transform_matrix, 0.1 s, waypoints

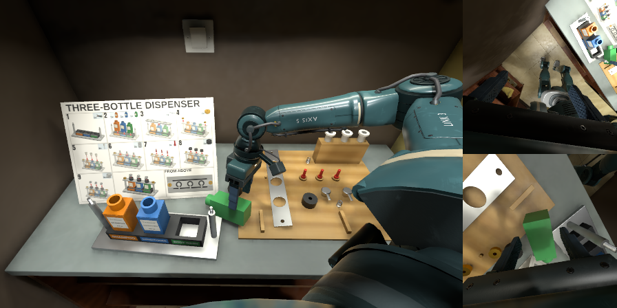R 375 -272 90, -10 21 -97, -42 88 23, 70. L 331 253 542, 0 0 -100, 0 -100 0, 110. Base. Head -35 41. Camera 98 -48 551, 61 -43 -66, -58 -82 0
right matrix: -0.903 -0.418 -0.099 0.375 -0.429 0.879 0.207 -0.272 0.000 0.229 -0.973 0.090; gripper: 0.070
left matrix: 1.000 0.001 0.000 0.331 0.001 -1.000 0.000 0.253 0.000 0.000 -1.000 0.542; gripper: 0.110
base: 0.000 0.000 0.000
head: -0.614 0.721

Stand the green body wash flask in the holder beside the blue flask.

right matrix: -0.901 -0.422 -0.098 0.371 -0.433 0.878 0.205 -0.265 -0.001 0.227 -0.974 0.053
left matrix: 1.000 0.001 0.000 0.331 0.001 -1.000 0.000 0.253 0.000 0.000 -1.000 0.541
head: -0.611 0.720
